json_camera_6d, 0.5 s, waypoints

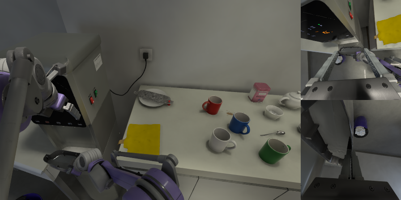R -401 353 740, -67 48 57, -12 69 -72, 2. L -289 42 496, -18 36 91, 96 26 8, 80. Camera 854, 0 -77 -64
{"right": {"position": [-0.401, 0.353, 0.740], "rotation": [0.736, 0.547, 0.398, -0.121, 0.685, -0.718], "gripper": 0.002}, "left": {"position": [-0.289, 0.042, 0.496], "rotation": [0.204, -0.895, 0.396, 0.963, 0.257, 0.085], "gripper": 0.080}}

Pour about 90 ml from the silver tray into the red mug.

{"right": {"position": [-0.350, 0.310, 0.675], "rotation": [0.700, 0.597, 0.391, -0.184, 0.680, -0.710], "gripper": 0.000}, "left": {"position": [-0.289, 0.042, 0.496], "rotation": [0.204, -0.895, 0.396, 0.963, 0.257, 0.085], "gripper": 0.080}}
